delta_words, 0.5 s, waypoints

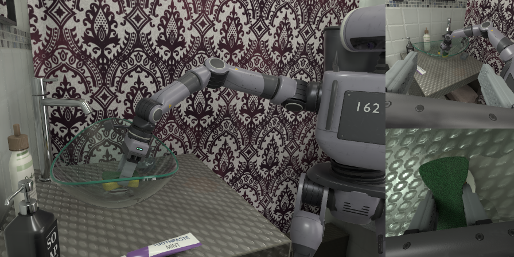R -191 342 738, -36 92 -13, -39 -2 92, 38. L 550 -22 594, -97 7 24, 24 11 96, 94. Camera 400, 1 25 97, 100 -3 0

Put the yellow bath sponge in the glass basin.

R left 4 down 11 near 3 tipaway 0 open 40 L right 0 tipaway 0
